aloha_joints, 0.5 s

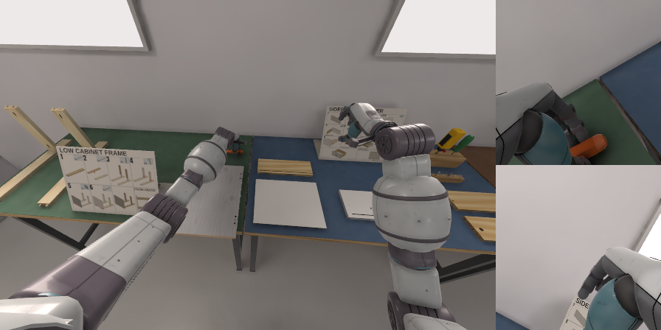R joints 25 25 6 124 21 -66 13, 700 -330 1159, 59 5 -81, 81 -4 59, 38, tips 22 18 153, 22 98 155, 9 54 93. L joints 54 9 -31 54 13 -49 25, 936 105 824, 12 -5 -99, -99 0 -12, 21, tips 21 -34 154, 34 -74 155, 9 -76 154. Torso joints 555. Base. Head 2 46. Camera 126 3 1537, 70 3 -72, 4 -100 0
[0.950, 0.152, -0.544, 0.941, 0.227, -0.857, 0.429, 0.17, 0.021, -0.034, 0.154, 0.034, -0.074, 0.155, 0.009, -0.076, 0.154, 0.440, 0.431, 0.100, 2.172, 0.358, -1.151, 0.231, 0.32, 0.022, 0.018, 0.153, 0.022, 0.098, 0.155, 0.009, 0.054, 0.093, 0.555, 0.000, 0.000, 0.000, 0.036, 0.802]

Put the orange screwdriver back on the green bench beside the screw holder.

[0.952, 0.150, -0.544, 0.937, 0.226, -0.854, 0.429, 0.05, 0.021, -0.041, 0.152, 0.034, -0.071, 0.154, 0.009, -0.073, 0.153, 0.442, 0.431, 0.100, 2.171, 0.358, -1.151, 0.231, 0.32, 0.022, 0.018, 0.153, 0.022, 0.098, 0.155, 0.009, 0.054, 0.094, 0.555, 0.000, 0.000, 0.000, 0.037, 0.802]
